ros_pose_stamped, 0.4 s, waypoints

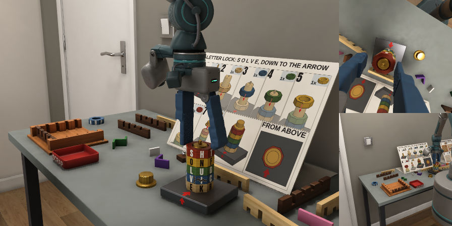R 586 -13 119, 0 -1 -100, -59 81 -1, 66. Base. Camera 421 -676 340, 18 95 -24, 98 -19 0
pose: {position: {x: 0.5863, y: -0.0127, z: 0.1190}, orientation: {x: 0.310, y: -0.951, z: 0.004, w: 0.003}}
gripper: {position: 0.0658}
base: {forward: 0.0000, left: 0.0000, turn_left: 0.000}

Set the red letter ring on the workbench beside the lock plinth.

pose: {position: {x: 0.5885, y: -0.0153, z: 0.1080}, orientation: {x: 0.310, y: -0.951, z: 0.004, w: 0.002}}
gripper: {position: 0.0598}
base: {forward: 0.0004, left: 0.0005, turn_left: -0.001}
